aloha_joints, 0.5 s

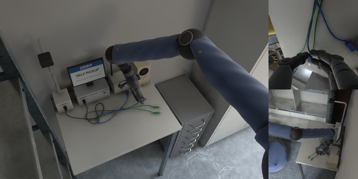R joints 90 10 -133 54 -81 33 138, 840 -214 51, -41 -18 -90, 91 -18 -38, 3, tips 0 -25 181, 15 -2 168, -15 2 171. Torso joints 872. Base. Camera 166 247 1166, 53 -33 -78, -51 -86 2
[1.568, 0.166, -2.314, 0.949, -1.409, 0.578, 2.403, 0.02, 0.000, -0.025, 0.181, 0.015, -0.002, 0.168, -0.015, 0.002, 0.171, 0.872, 0.000, 0.000, 0.000]

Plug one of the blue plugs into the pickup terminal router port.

[1.624, 0.236, -2.264, 1.180, -1.287, 0.364, 2.483, 0.00, 0.000, -0.007, 0.175, 0.015, -0.017, 0.158, -0.015, -0.014, 0.161, 0.872, 0.000, 0.000, 0.000]
